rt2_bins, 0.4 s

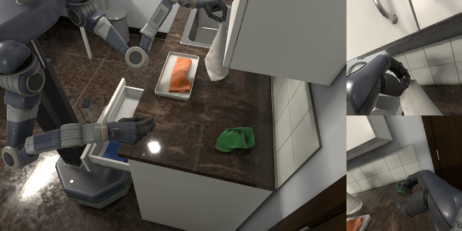R 473 -184 1097, 41 81 -41, 90 -31 30, 29, tips 15 25 124, 24 69 126, 6 69 125, -10 40 66, -21 39 59. L 660 361 1198, 65 -3 -76, -70 -42 -58, 0, tips 16 -43 122, 24 -55 124, 6 -53 123, -10 -43 56, -22 -42 51. Base. Camera 658 -655 1761, -11 61 -79, 97 23 3

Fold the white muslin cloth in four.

0 128 128 130 149 127 110 175 128 128 128 128 128 128 128 128 128 128 128 128 128 128 128 120 118 155 154 132 104 255 128 128 128 128 128 128 128 128 128 128 128 128 128 128 128 128 128 128
